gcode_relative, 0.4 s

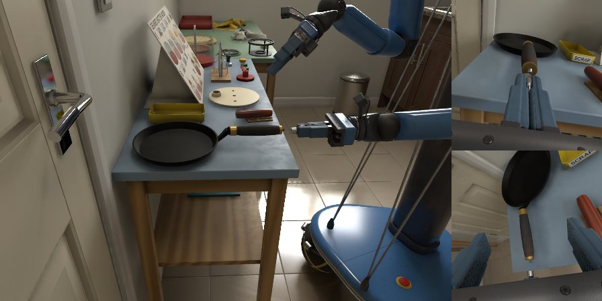R 464 -189 183, 80 15 -57, -27 -77 -58, 94. L 450 -53 44, 94 -33 -4, -33 -94 0, 6. Base. Camera 911 543 418, -33 -79 -52, -93 37 1

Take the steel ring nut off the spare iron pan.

T2 G91 G1 X13.7 Y12.0 Z7.0 A3.7 B12.1 C1.8 S0.0
